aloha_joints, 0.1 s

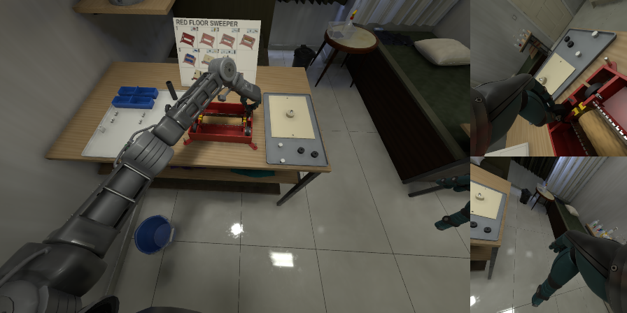R joints 107 92 -89 128 -108 83 -128, 450 -410 1077, -1 0 -100, 96 -29 -1, 96, tips 15 -12 123, 21 106 124, 4 106 125, -13 107 122. L joints 68 14 -42 46 70 -69 -66, 751 129 935, 29 7 -95, -23 97 0, 10, tips 14 -34 124, 24 -59 126, 6 -58 126, -10 -43 56. Torso joints 298. Base. Head 19 61. Camera 222 21 1444, 45 15 -88, 32 -95 0
[1.191, 0.248, -0.738, 0.808, 1.217, -1.210, -1.157, 0.10, 0.014, -0.034, 0.124, 0.024, -0.059, 0.126, 0.006, -0.058, 0.126, -0.010, -0.043, 0.056, 1.869, 1.603, -1.551, 2.228, -1.893, 1.441, -2.229, 1.00, 0.015, -0.012, 0.123, 0.021, 0.106, 0.124, 0.004, 0.106, 0.125, -0.013, 0.107, 0.122, 0.298, 0.000, 0.000, 0.000, 0.324, 1.071]

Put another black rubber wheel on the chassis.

[1.194, 0.242, -0.736, 0.786, 1.221, -1.207, -1.177, 0.00, 0.014, -0.043, 0.122, 0.023, -0.054, 0.124, 0.006, -0.053, 0.124, -0.010, -0.043, 0.056, 1.869, 1.603, -1.551, 2.228, -1.893, 1.441, -2.229, 1.00, 0.015, -0.012, 0.123, 0.021, 0.106, 0.124, 0.004, 0.106, 0.125, -0.013, 0.107, 0.122, 0.298, 0.000, 0.000, 0.000, 0.324, 1.071]
